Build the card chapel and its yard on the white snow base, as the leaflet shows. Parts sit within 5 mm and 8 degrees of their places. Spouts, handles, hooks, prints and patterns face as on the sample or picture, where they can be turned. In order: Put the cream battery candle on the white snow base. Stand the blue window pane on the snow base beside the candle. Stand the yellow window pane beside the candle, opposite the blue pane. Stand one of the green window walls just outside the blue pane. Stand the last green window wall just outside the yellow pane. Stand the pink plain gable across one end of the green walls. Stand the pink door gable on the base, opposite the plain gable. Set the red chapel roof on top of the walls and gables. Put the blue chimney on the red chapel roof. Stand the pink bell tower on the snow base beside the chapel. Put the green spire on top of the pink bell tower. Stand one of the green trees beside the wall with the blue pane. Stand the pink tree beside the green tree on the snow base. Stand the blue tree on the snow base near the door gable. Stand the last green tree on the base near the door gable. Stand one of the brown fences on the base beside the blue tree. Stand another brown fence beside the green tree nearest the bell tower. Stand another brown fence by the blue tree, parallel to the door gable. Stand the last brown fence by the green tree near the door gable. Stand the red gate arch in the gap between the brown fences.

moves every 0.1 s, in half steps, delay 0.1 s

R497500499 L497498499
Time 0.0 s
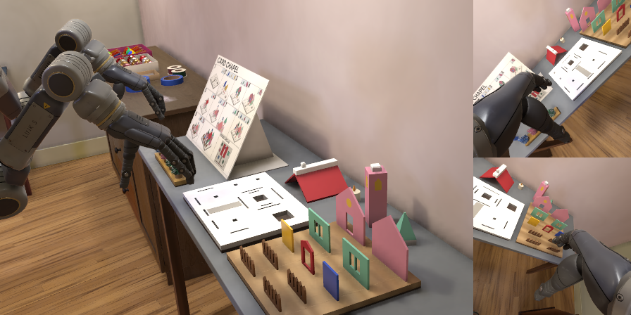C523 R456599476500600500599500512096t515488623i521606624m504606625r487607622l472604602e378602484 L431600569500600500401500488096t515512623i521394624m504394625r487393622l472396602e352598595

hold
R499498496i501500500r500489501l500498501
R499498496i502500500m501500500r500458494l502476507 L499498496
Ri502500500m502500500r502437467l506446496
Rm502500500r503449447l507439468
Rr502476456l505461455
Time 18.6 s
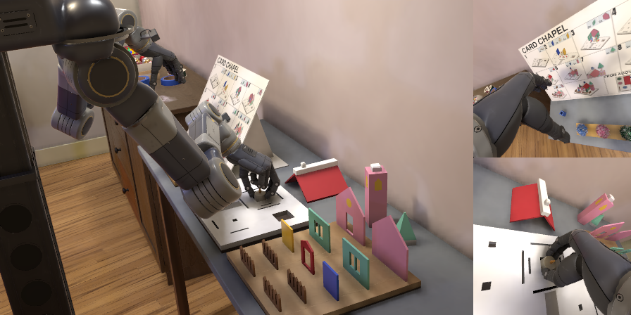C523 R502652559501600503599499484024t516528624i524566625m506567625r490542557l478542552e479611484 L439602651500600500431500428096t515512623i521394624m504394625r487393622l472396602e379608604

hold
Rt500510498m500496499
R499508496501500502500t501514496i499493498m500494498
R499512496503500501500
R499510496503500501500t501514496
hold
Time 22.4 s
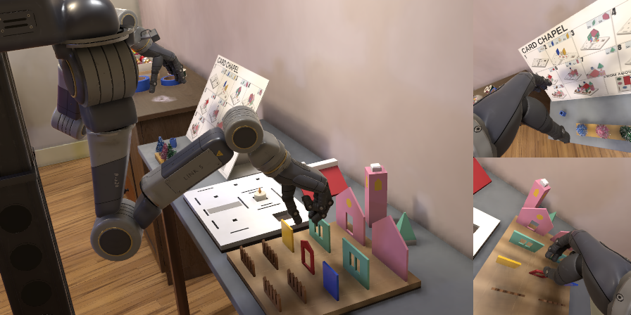C523 R524631482499600501597500524017t515531625i524562625m506563625r490540566l479539559e435622472 L439602651500600500431500428096t515512623i521394624m504394625r487393622l472396602e379608604

R529502398500484500500e535498438
R525522410498486501500e521496458
R519536436499490498500e506498483
R508538465499496498500
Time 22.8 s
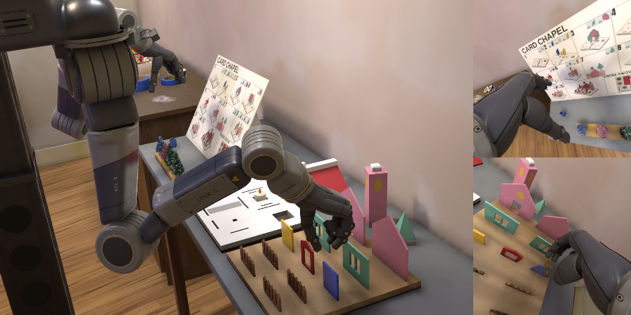C523 R530634462500600500594500535017t515531625i524563625m506563625r490540566l479539559e442622460 L439602651500600500431500428096t515512623i521394624m504394625r487393622l472396602e379608604

R500528489
R498514501
R498504501500500500500
hold
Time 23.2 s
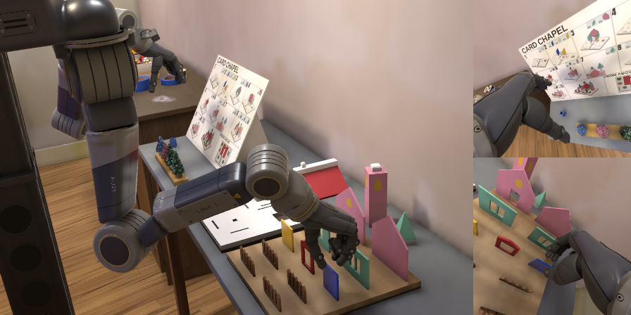C523 R531639459500600500593500536017t515531625i524563625m506563625r490540566l479539559e441622461 L439602651500600500431500428096t515512623i521394624m504394625r487393622l472396602e379608604

hold
R499512498
R499524498t500502500
R499530498t501506499i500498500m500498500r500500499
R497528499t500501500r500501500
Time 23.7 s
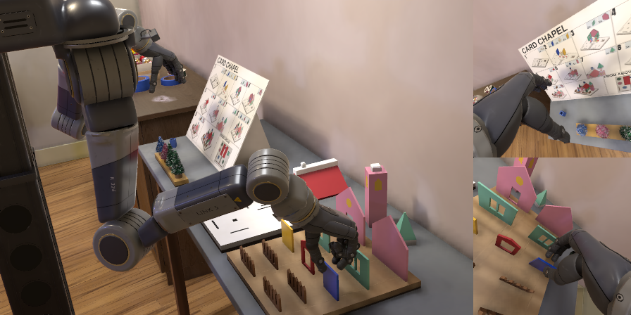C523 R531641459500600500593500536017t515531625i524563625m506563625r490540566l479539559e440622463 L439602651500600500431500428096t515512623i521394624m504394625r487393622l472396602e379608604

R497516499t500504499r500500499
Rt500498500r500500501
hold
Rt500502500i500496500m500496500
Rm500495500
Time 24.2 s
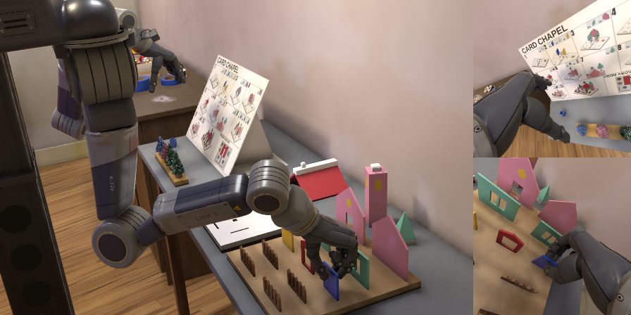C523 R531645459500600500593500536012t515534624i524561625m506561625r490540566l479539559e439622465 L439602651500600500431500428096t515512623i521394624m504394625r487393622l472396602e379608604

Rt500504500i500495500m500495500
Rt500503500i500495500m500495500
Rt500503500i500495500m500495500
Rt500503500i500495500m500495500
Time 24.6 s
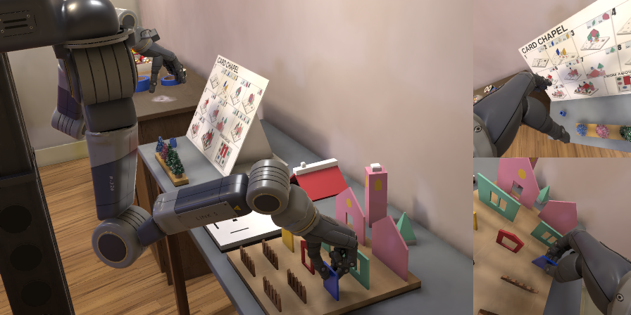C523 R531645459500600500593500536003t515537624i524556625m506555625r490540567l479539559e439622465 L439602651500600500431500428096t515512623i521394624m504394625r487393622l472396602e379608604

Rt500503499i499499499m500499499r500500499
Rt501507497i499498498m500499498r500500497l500500498
Rt501508497
Rt501508498i499496499m499496499r500500497l501500497
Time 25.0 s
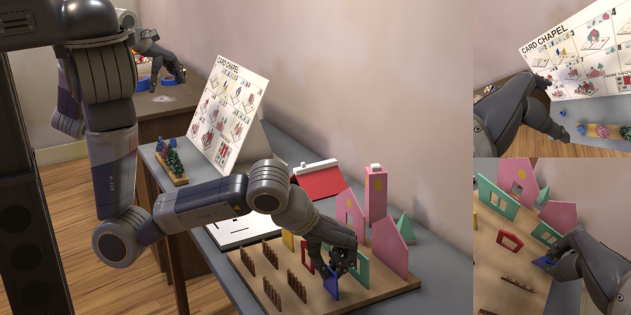C523 R531645459500600500593500536001t515538624i524554625m507554625r490540565l479539559e439622465 L439602651500600500431500428096t515512623i521394624m504394625r487393622l472396602e379608604

Rr500500497
Rm499495498r500500497l501501498
Rr500500497l500500498
hold
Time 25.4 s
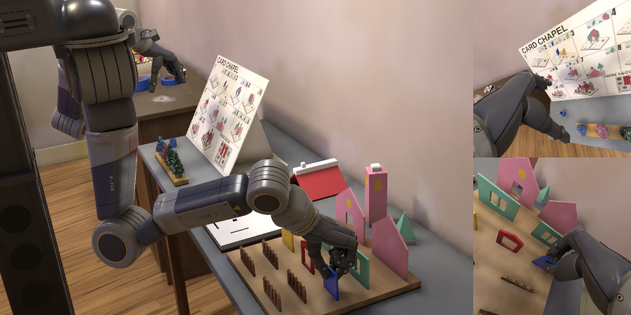C523 R531645459500600500593500536000t515538624i523554626m506554626r490540562l479540556e439622465 L439602651500600500431500428096t515512623i521394624m504394625r487393622l472396602e379608604

R499494498r500501497l500500498
R499486498
R499476498
R499470498t500508498m500497499r499501499l500501499
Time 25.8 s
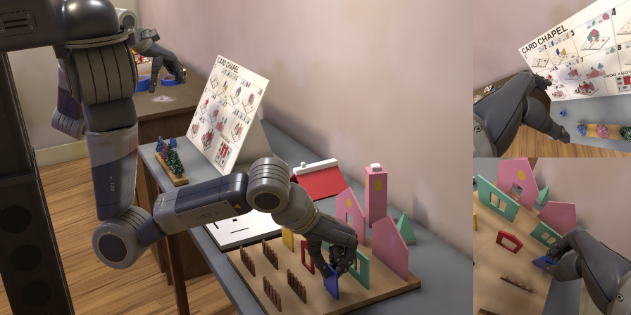C523 R531644459500600500593500536000t515538624i523554626m506553625r490541559l479540553e439622464 L439602651500600500431500428096t515512623i521394624m504394625r487393622l472396602e379608604

R497472499
R497482499
R499490498
hold
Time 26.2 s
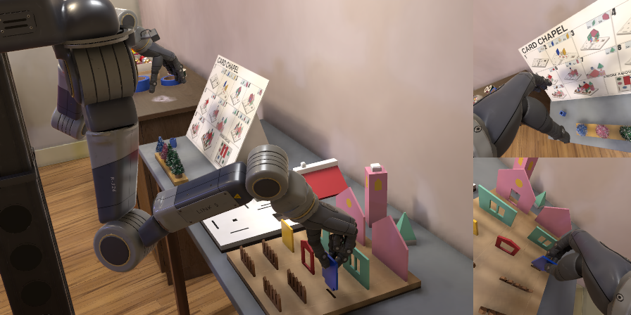C523 R531639459500600500593500536000t515539625i523554626m506554626r490541558l478541553e441622461 L439602651500600500431500428096t515512623i521394624m504394625r487393622l472396602e379608604

hold
hold
R496488499500498500500
R492472503500496500500
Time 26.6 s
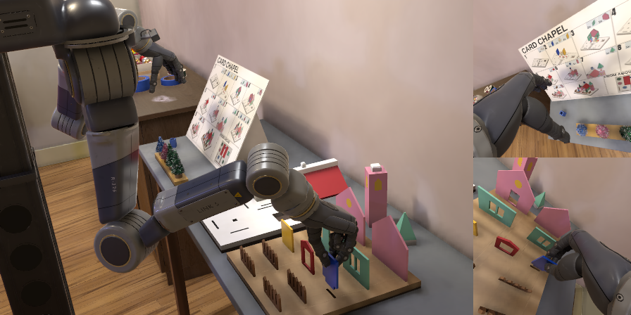C523 R531638459500600500593500536000t515539625i523554626m506554626r490541558l478541553e441622461 L439602651500600500431500428096t515512623i521394624m504394625r487393622l472396602e379608604

R474460516503490501500
R452456532503480501500
R433470550502472499500
R423488564503466501500
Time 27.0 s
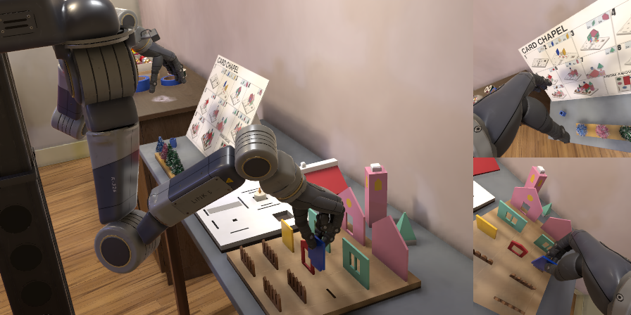C523 R524630464500600501589500546000t515539625i523554626m506554626r490541558l478541553e442622460 L440602651500600500431500428096t515512623i521394624m504394625r487393622l472396602e379608604

R426498572501462502500
R434500575501462502500m500495498r500501499
R446500579503462503500
R456498582503462503500e480494533
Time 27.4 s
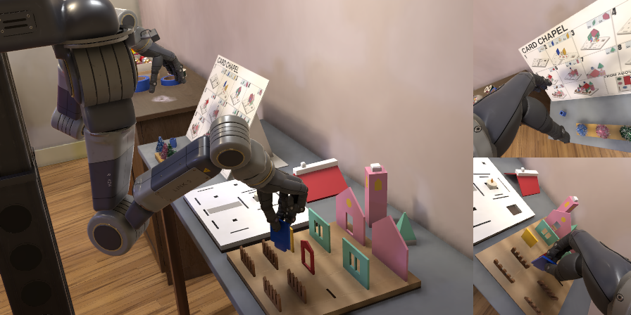C523 R509629481499600502573500569000t515539625i523554626m506554626r490542557l478541552e434622476 L439602651500600500431500428096t515512623i521394624m504394625r487393622l472396602e379608605

R466498587503462501500
R475498590503462501500
R482500592503462501500
R487498592503462501500
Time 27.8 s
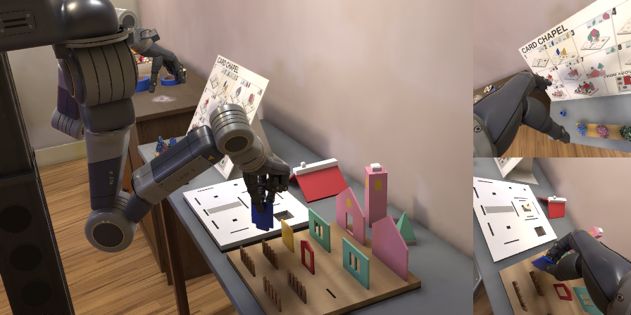C523 R502629500497600502550500587000t515539625i523554626m506554626r490542557l478541552e432621478 L439602651500600500431500428096t515512623i521394624m504394625r487393622l472396602e379608604

R488498594503462503500
R488498594503464503500
R489500593503464501500
R491498597503462501500
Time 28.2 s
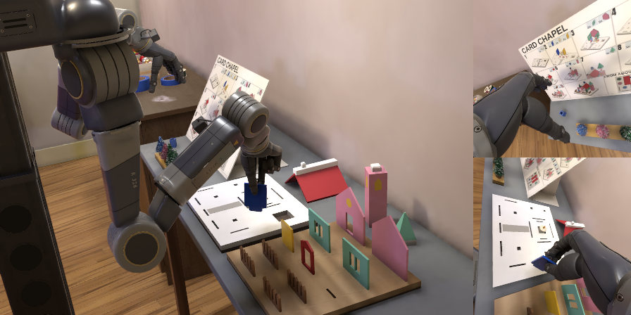C523 R499629521495600501523500597000t515539625i523554626m506554626r490542557l478541552e446621459 L439602651500600500431500428096t515512623i521394624m504394625r487393622l472396602e379608604

R494496600503462503500
R497496601503464503500e624456514
R499496601503464501500e612452538
R500496600503464501500e598450558
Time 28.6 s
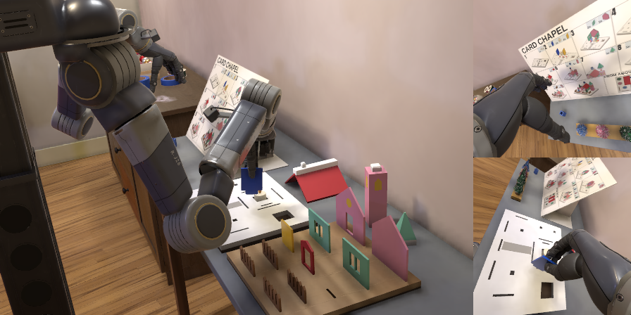C523 R498629543493600499494500600000t515539625i523554626m506554626r490542557l478541552e474613454 L440602651500600500431500428096t515512623i521394624m504394625r487393622l472396602e379608604

R504500603503464503500
R506506598503466503500
R504528575504474501500
R502548546504484499500
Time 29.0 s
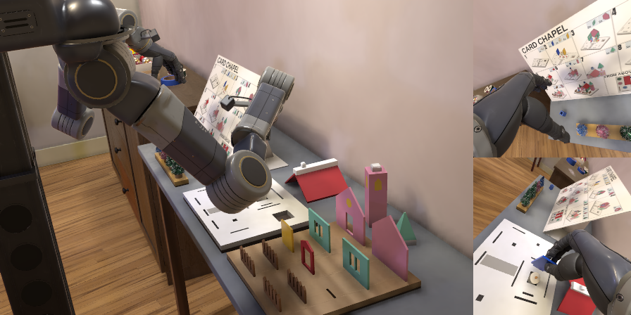C523 R499630564491600497468500595000t515539625i523554626m506554626r490542557l478541552e493602470 L439602651500600500431500428096t515512623i521394624m504394625r487393622l472396602e379608604

R502544518
R503530501
R501514497502500499500
R499504498
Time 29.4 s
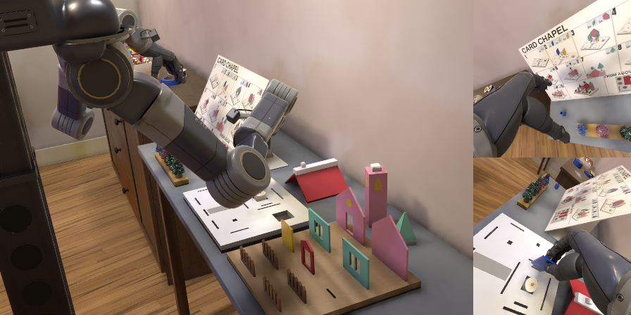C523 R499639569492600498463499593000t515539625i523554626m506554626r490542557l478541552e492602475 L439602651500600500431500428096t515512623i521394624m504394625r487393622l472396602e379608604

hold
hold
R499502498502498499500
R501506496
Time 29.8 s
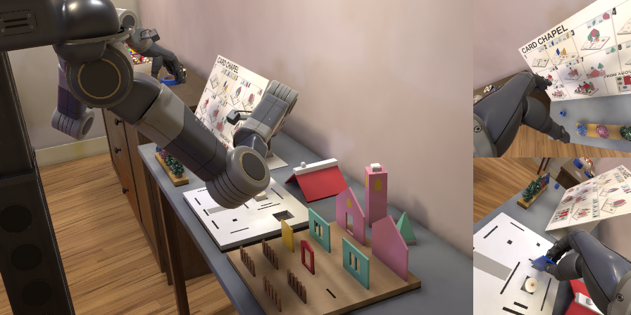C523 R499639569492600498463499593000t515539625i523554626m506553626r490542557l478541552e492602475 L439602651500600500431500428096t515512623i521394624m504394625r487393622l472396602e379608604

R501506496503500501500
R499506498
R499504498
R499504498t501508497i500497499m500495497
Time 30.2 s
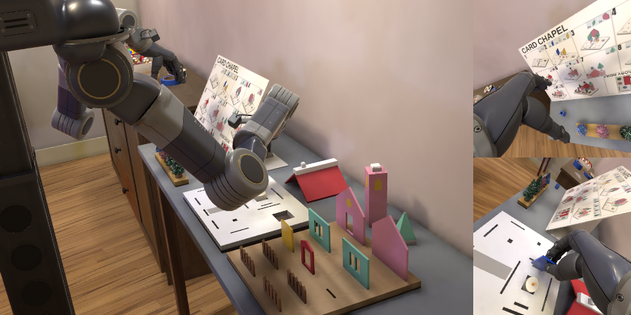C523 R499641569491600499463497593000t515539625i523554626m506553626r490542557l478541552e491603474 L439602651500600500431500428096t515512623i521394624m504394625r487393622l472396602e379608604

hold
R499504498
R497504497502498493500
R492506495506500487500
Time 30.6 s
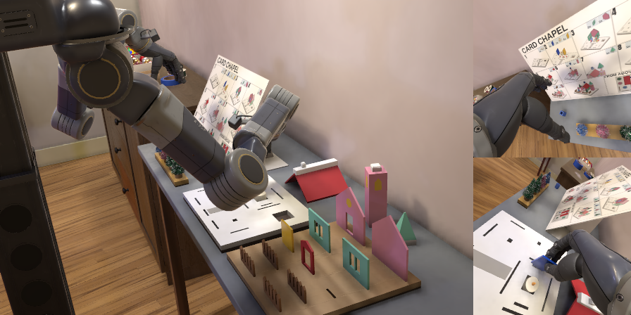C523 R499642569492600500462497593000t515539624i524554626m507553625r490542557l478541552e491603474 L439602651500600500431500428096t515512623i521394624m504394625r487393622l472396602e379608604

R490506495506500487500
R490506495503500490500
hold
hold
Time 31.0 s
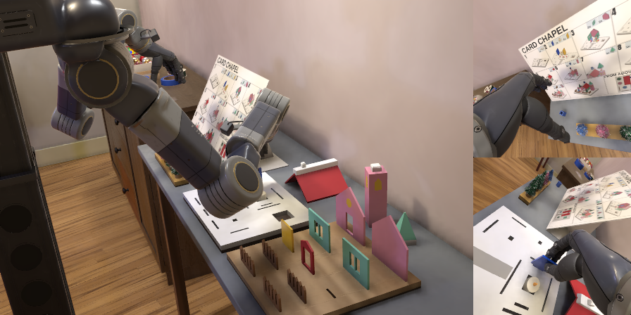C523 R498643568500600503462498593000t515539624i524554626m507553625r490542557l478541552e489606472 L439602651500600500431500428096t515512623i521394624m504394625r487393622l472396602e379608604

hold
R499504496t501509497m499495498
R501508496501498502500l500501499
R501510497i499496499r500501499
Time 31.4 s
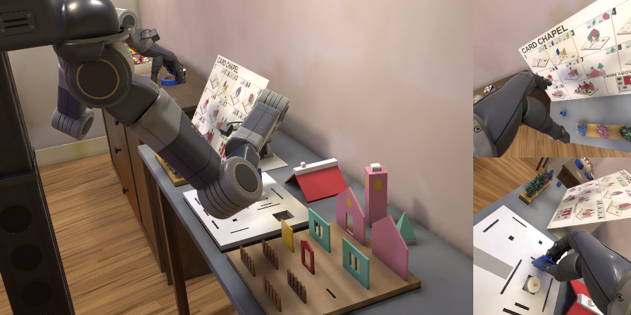C523 R498643568500600503462498592000t515539624i524554626m507553625r490542557l478541552e488606472 L439602651500600500431500428096t515512623i521394624m504394625r487393622l472396602e379608604

R499510498503500503500
R499508498
hold
hold
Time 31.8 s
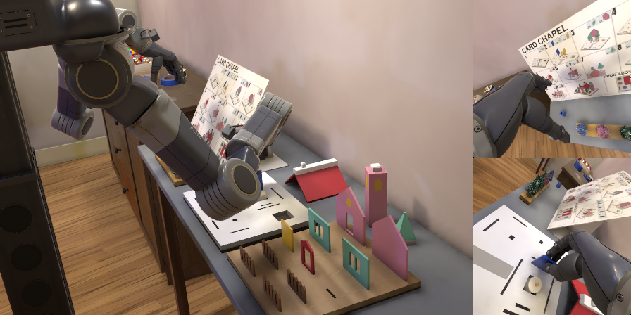C523 R498644568498600504462496592000t516539624i524554626m506553625r490543556l478542551e488606471 L439602651500600500431500428096t515512623i521394624m504394625r487393622l472396602e379608604

R499502498t500504499i499498499m500497499
R499498498t500500501i500499500m500499500
Rt500499500i500502500m500502500
R499498498t500498500i500503500m500503500
Rt500497499i500505500m500504500
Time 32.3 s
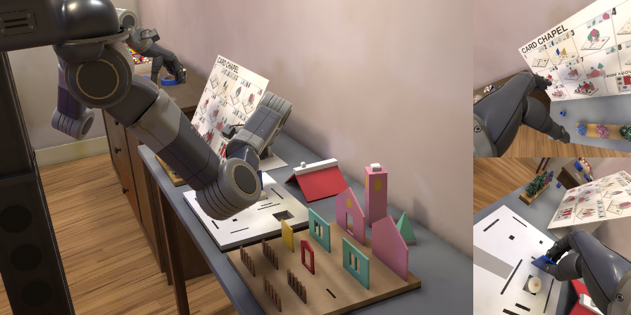C523 R498644568498600504462496592002t515537625i524554626m507554626r490543556l478542551e488606472 L439602651500600500431500428096t515512623i521394624m504394625r487393622l472396602e379608604

R499496496t500494500i500507500m500507500r500499502l500499501
Rt500496500i500505500m500505500r500500504l501497503
Rr500499504l500499503
R499498498l501499505
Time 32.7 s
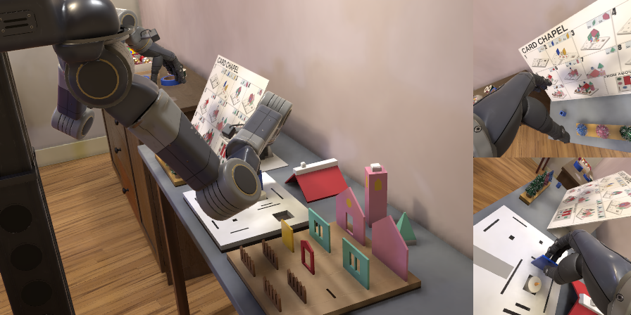C523 R498644568498600504462496592014t515533624i524561626m507561626r490542558l478541553e488606471 L439602651500600500431500428096t515512623i521394624m504394625r487393622l472396602e379608604

Rr500497504l501499504
R499496498r500498504l501499504
R497486499r500499504l500500502e513490500
R497468497r500500502l500500502e517486500
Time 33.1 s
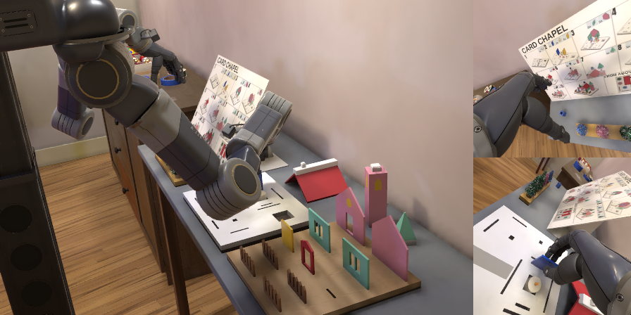C523 R498644568498600504462496592014t515532624i524562626m507561626r490540563l479539558e488606471 L439602651500600500431500428096t515512623i521394624m504394625r487393622l472396602e379608604

R499442492499502498500r500500502
R496426482499508498500t500499500i500501500m500502500
R490442461501520497500
R482468440501530496500
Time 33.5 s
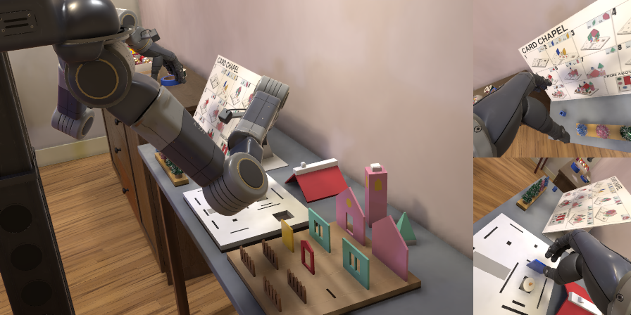C523 R498633567499600504464496593015t515532624i524562626m507562626r490540566l479539560e491603470 L439602651500600500431500428096t515512623i521394624m504394625r487393622l472396602e379608604

R482488432500536494500
R486500433500538494500
R490506438500538494500
R495506440498538494500
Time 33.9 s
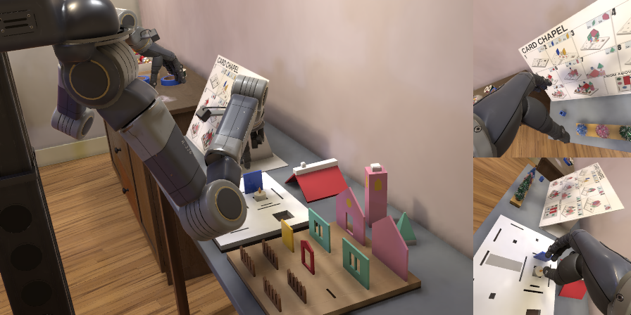C523 R495629553505600504489496599017t515531624i524563626m507563626r490540566l479539560e478612459 L439602651500600500431500428096t515512623i521394624m504394625r487393622l472396602e379608604

R500506441498536494500e409532484
R503506444498534494500
R504506454496530495500
R504504464497522497500
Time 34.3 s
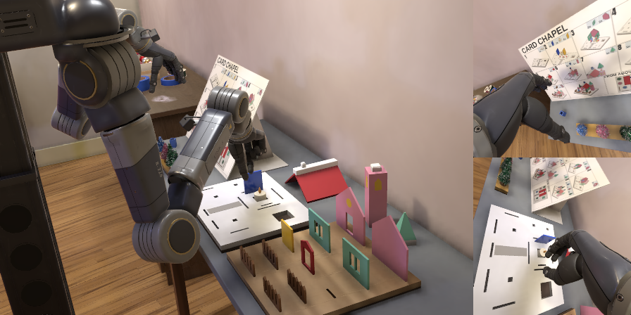C523 R495630541510600502517497598017t515531624i524563626m507563626r490540566l479539560e457620456 L439602651500600500431500428096t515512623i521394624m504394625r487393622l472396602e379608604

R504504471499518496500
R506502470499520496500e378504592
R508502463497526497500e372488609
R506506451494532496500e390476585
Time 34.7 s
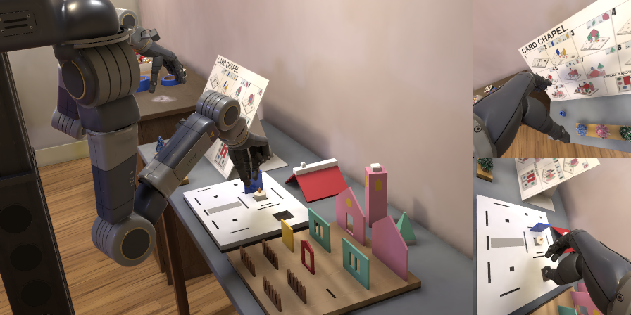C523 R497630534512599499534497594017t515531624i524563626m507563626r490540566l479539560e435622469 L440602651500600500431500428096t515512623i521394624m504394625r487393622l472396602e379608604

R510508445494536496500
R514508444496538495500
R520506444496538495500
R521506447494536496500
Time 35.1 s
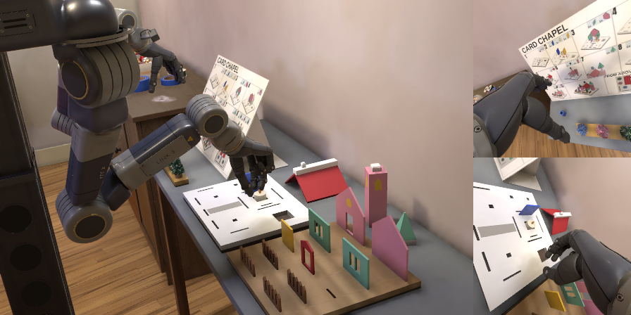C523 R499632523514599492557498582017t515531624i524563626m507563626r490540566l479539560e415617483 L439602651500600500431500428096t515512623i521394624m504394625r487393622l472396602e379608605

R524506451494536496500e482486520
R528506454494538496500e490490521
R534506453494538496500e504498518
R537506455494538496500e517502511
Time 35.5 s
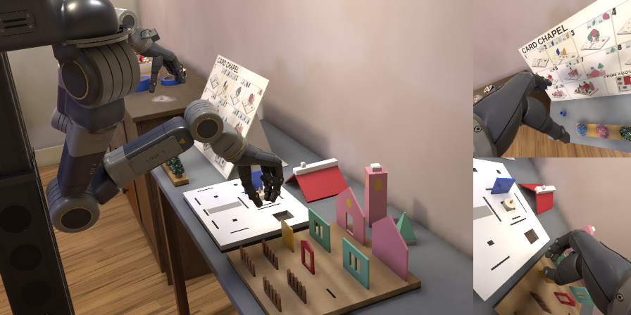C523 R505633512513598485578499563017t515531624i524563626m507563626r490540566l479539560e411614487 L439602651500600500431500428096t515512623i521394624m504394625r487393622l472396602e379608604

R538508458495534498500e524506508
R536510465495530498500e524508508
R523518477496520499500
R510522488497510499500
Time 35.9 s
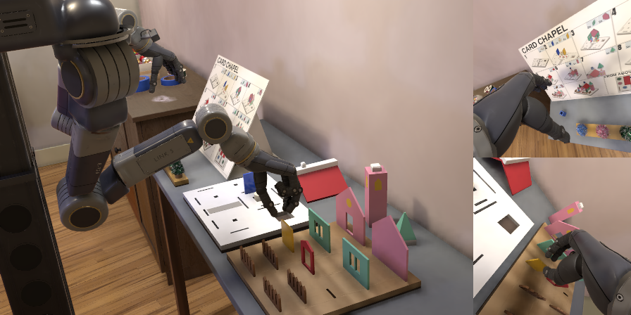C523 R513635503510597477591500540017t515531624i524563626m507563626r490540566l479539560e415615489 L439602651500600500431500428096t515512623i521394624m504394625r487393622l472396602e379608604

R502514495
R499504496
R499500498500500500500
R499500498
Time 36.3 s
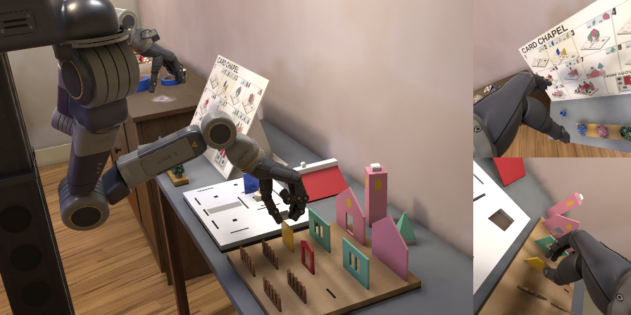C523 R514638501509597476593500536017t515531624i524563626m507563626r490540566l479539560e415615490 L439602651500600500431500428096t515512623i521394624m504394625r487393622l472396602e379608604

hold
R499506498
R499512498
R499522496
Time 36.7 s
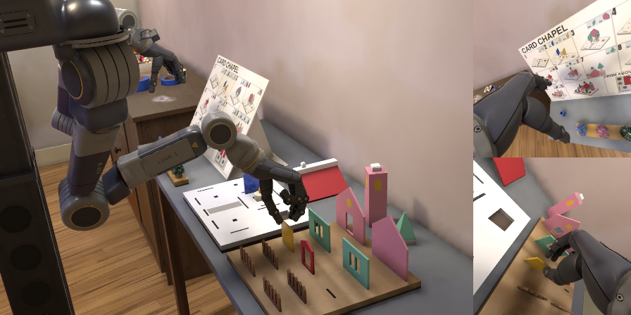C523 R515639501509597476593500536017t515531624i524563626m507563626r490540566l479539560e415615490 L439602651500600500431500428096t515512623i521394624m504394625r487393622l472396602e379608605

R499528496t500501500i500498500m500499500
R499524498m500498500
R499516498
R499508496t500501500
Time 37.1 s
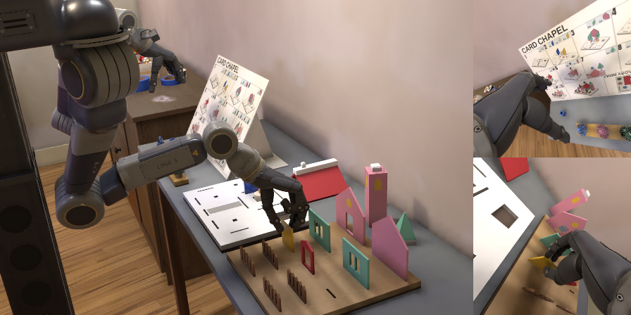C523 R515644501509597476593500536015t515532624i524561626m507562626r490540566l479539560e413614490 L439602651500600500431500428096t515512623i521394624m504394625r487393622l472396602e379608605

hold
hold
Rt500504500i500494500m500495500
Rt500505500i500493500m500494500
Ri500492499m500494499
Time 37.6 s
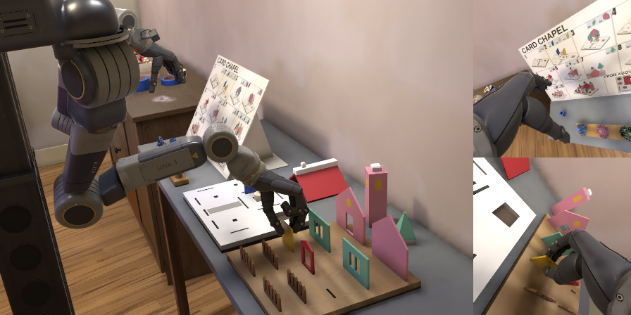C523 R515645501509597476593500536012t516533624i524560626m507560626r490540566l479539560e413614490 L439602651500600500431500428096t515512623i521394624m504394625r487393622l472396602e379608605

Rt499505500i499494499m500494499
Rt499505500m500495500
Rt500504498m499499499r500500499l500500499
Rt501508497i499496498m499498498r500500497l501500497
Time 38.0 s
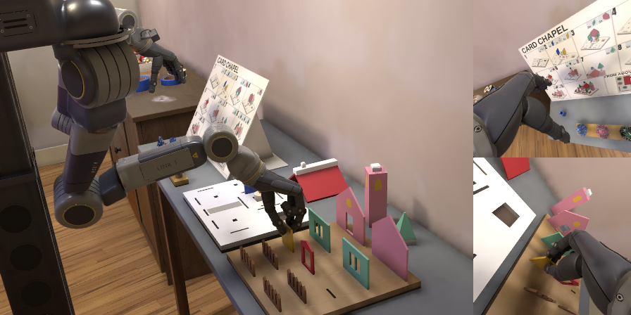C523 R515645501509597476593500536001t515537625i524553626m507553626r490540566l479539560e413614490 L439602651500600500431500428096t515512623i521394624m504394625r487393622l472396602e379608605

hold
Rt501509498i499494499m500496499r500500497
R499498498r500500497l501500497
R499492498
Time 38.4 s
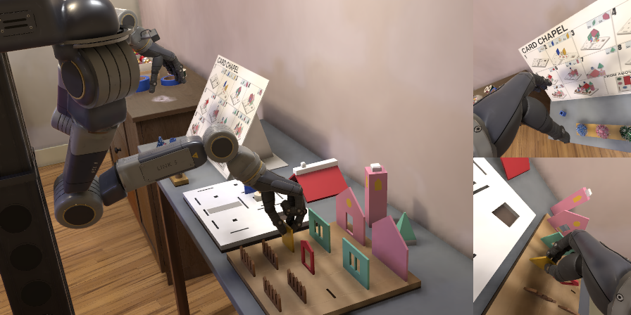C523 R515645501509597476593500536000t515538624i524553626m506554625r490540563l479539557e413614490 L439602651500600500431500428096t515512623i521394624m504394625r487393622l472396602e379608605

R499486498t501508497r500500497
R499476498l500501498
R499470496
R499474496i499496498r500501498e511502502
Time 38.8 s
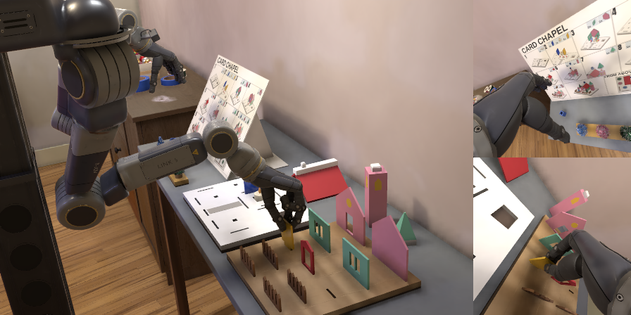C523 R515642502509597476593500536000t515537625i524551626m506553625r490540560l479539554e414614490 L439602651500600500431500428096t515512623i521394624m504394625r487393622l472396602e379608605

R499482496
R497490499i499498498r500501499l500501499
R499496498
hold
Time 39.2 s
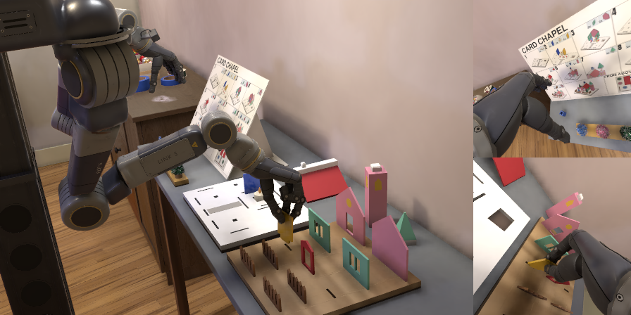C523 R514638501509597476593500536000t514536625i524549625m506553625r490540558l479540553e415615490 L439602651500600500431500428096t515512623i521394624m504394625r487393622l472396602e379608604

Rr499502499
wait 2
R497500503503496501500
R495498510503490501500
R494496519502480499500
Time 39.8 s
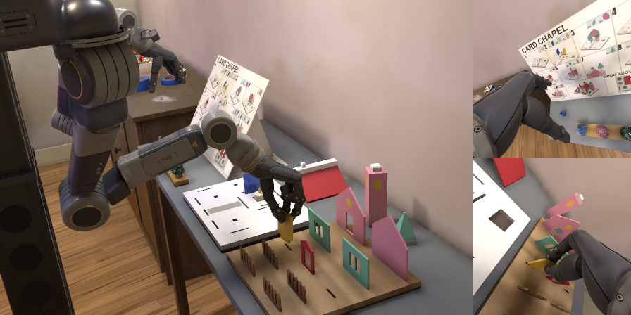C523 R514638502509597476593500537000t514536625i523549625m506553625r490542557l479541552e416615490 L439602651500600500431500428096t515512623i521394624m504394625r487393622l472396602e379608604

R492496531502472499500
R490496538503466501500
R489494540504462501500t503510497i500500499m500496498
R490494542504462501500
